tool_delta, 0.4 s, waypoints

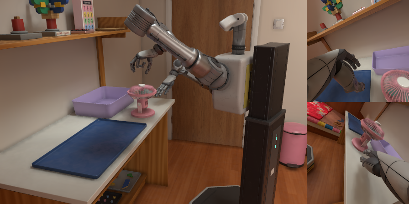R 100 535 1843, 0 100 0, -74 0 -67, 39, tips 30 105 101, 29 155 104, 5 166 110, -19 157 105. L -80 277 1478, -27 93 23, 96 24 15, 53, tips 13 -16 134, 25 -85 135, 6 -86 135, -10 -43 71. Base. Camera 594, -1 30 95, 100 3 0

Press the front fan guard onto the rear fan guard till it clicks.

done
